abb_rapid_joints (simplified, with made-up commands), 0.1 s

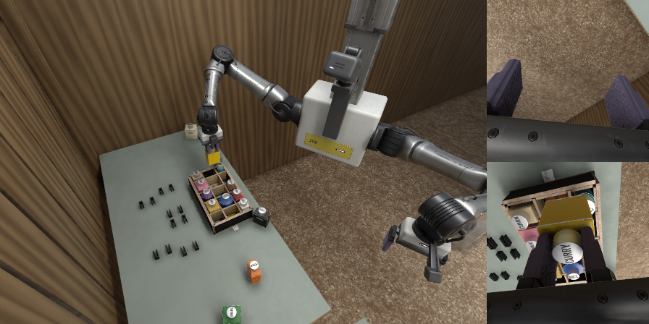R joints 4 116 -11 126 107 -70 -27, 343 -449 204, 0 -1 -100, -84 54 -1, 30. L joints 116 52 -97 92 106 -103 41, 529 330 334, 0 0 -100, 0 -100 0, 94. Torso joints 241. Camera 1013 119 961, -61 -37 -70, -52 86 0
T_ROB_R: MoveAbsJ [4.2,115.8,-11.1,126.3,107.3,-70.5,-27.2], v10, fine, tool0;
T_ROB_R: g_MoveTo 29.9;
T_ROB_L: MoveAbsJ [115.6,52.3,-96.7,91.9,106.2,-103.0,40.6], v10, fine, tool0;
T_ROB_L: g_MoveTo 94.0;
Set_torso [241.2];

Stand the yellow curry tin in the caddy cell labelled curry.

T_ROB_R: MoveAbsJ [-12.3,118.9,5.5,125.0,109.2,-67.7,-21.7], v800, fine, tool0;
T_ROB_R: g_MoveTo 0.0;
T_ROB_L: MoveAbsJ [115.5,52.3,-96.8,92.0,106.1,-102.9,40.6], v10, fine, tool0;
Set_torso [242.3];
